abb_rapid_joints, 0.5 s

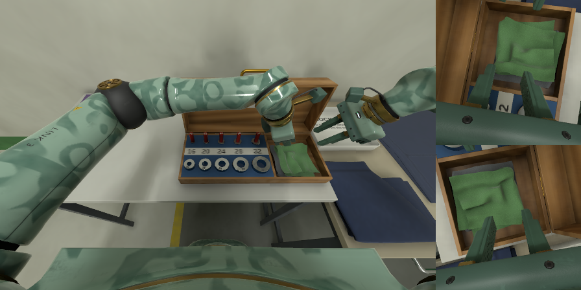R joints 97 82 -91 118 -99 78 -81, 431 -317 132, 18 40 -90, 98 -1 19, 35. L joints 90 -5 -86 88 -131 76 -21, 429 -208 133, 16 -50 -85, -98 2 -20, 35. Torso joints 313. Base. Head 0 54. Camera 148 0 479, 58 0 -81, 0 -100 0
T_ROB_R: MoveAbsJ [96.9,81.7,-91.2,118.0,-99.5,77.6,-80.5], vmax, fine, tool0;
T_ROB_R: g_MoveTo 34.9;
T_ROB_L: MoveAbsJ [90.3,-5.0,-86.1,87.5,-130.7,75.9,-21.3], vmax, fine, tool0;
T_ROB_L: g_MoveTo 34.6;
Set_torso [313.3];
Set_base [0.0,0.0,0.0];
Set_head [0.1,54.4];

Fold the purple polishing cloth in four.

T_ROB_R: MoveAbsJ [104.0,75.7,-92.3,126.0,-106.3,90.5,-67.8], vmax, fine, tool0;
T_ROB_L: MoveAbsJ [94.6,6.6,-84.6,102.3,-125.1,86.9,-21.4], vmax, fine, tool0;
Set_base [0.0,-0.1,0.0];
